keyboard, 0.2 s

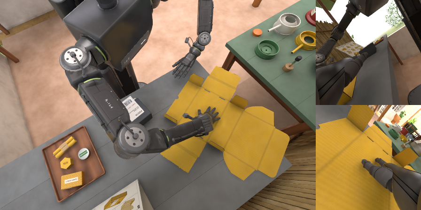R 176 805 230, -10 99 -12, 66 15 74, 45, tips 58 73 73, 29 125 75, 6 137 74, -19 126 75, -42 103 70. L 80 783 528, -35 90 -26, 50 42 76, 25, tips 47 -87 63, 23 -120 81, 3 -128 86, -15 -122 82, -33 -103 71. Base. Camera 800, -5 92 38, 100 6 0

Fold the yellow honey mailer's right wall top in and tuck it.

R> x16 index 0 -1 1 middle 0 -3 3 ring 0 -2 1 L> f1
